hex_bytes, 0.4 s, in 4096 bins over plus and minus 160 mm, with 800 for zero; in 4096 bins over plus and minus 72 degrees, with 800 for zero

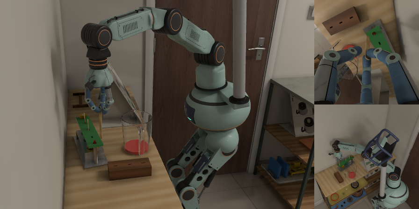R -181 461 985, 1 100 0, -78 1 63, 7, tips 0 -19 147, 7 5 146, -7 4 146. Base. Camera 697, 1 41 91, 100 -3 0

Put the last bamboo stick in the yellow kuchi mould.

7E2A6C80E801807A6CFFF800800800800800800800800800800800800
